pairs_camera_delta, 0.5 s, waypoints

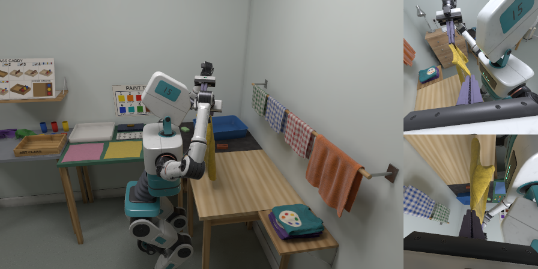R 48 -111 1431, 12 17 98, -99 -9 14, 2. L 3 -207 1652, -12 87 -47, -99 -8 11, 2. Base. Camera 1024, 2 -90 -44

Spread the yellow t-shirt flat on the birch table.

R: position x=-14 y=+22 z=+8 rotation rx=-1.1 ry=-0.1 rz=+0.2 grip=+3 | L: position x=-13 y=+21 z=+9 rotation rx=+1.4 ry=-12.9 rz=-6.3 grip=-2 | base forward=+0 left=+0 turn_left=+0.0
